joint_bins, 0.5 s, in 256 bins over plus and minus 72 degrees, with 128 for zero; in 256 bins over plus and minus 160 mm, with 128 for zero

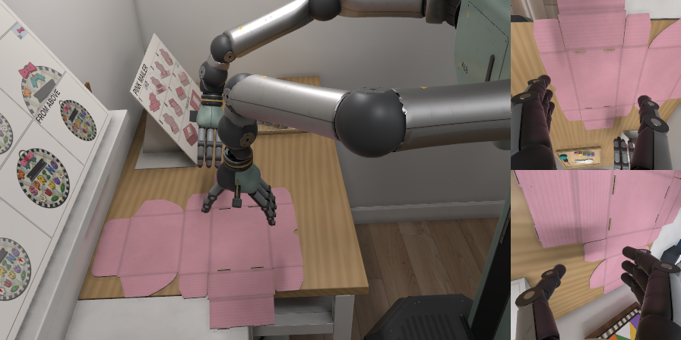R joints 88 27 -115 48 -45 39 30, 724 -202 101, 12 50 -85, -13 86 49, 86, tips 0 -56 145, 23 47 146, 0 47 146, -23 47 146. L joints 97 18 -107 74 -69 11 -37, 632 70 154, 7 -13 -99, 99 -10 8, 126, tips 0 76 145, 23 -74 147, 0 -74 147, -23 -74 147. Torso joints 769. Base. Camera 562 905 890, 3 -80 -60, -100 1 -6

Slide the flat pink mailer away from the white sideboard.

125 126 127 124 130 129 127 101 128 139 127 128 114 128 128 114 128 128 114 128 115 136 144 112 127 122 188 255 128 128 128 128 128 128 128 128 128 128 128 128 128 128 128 128
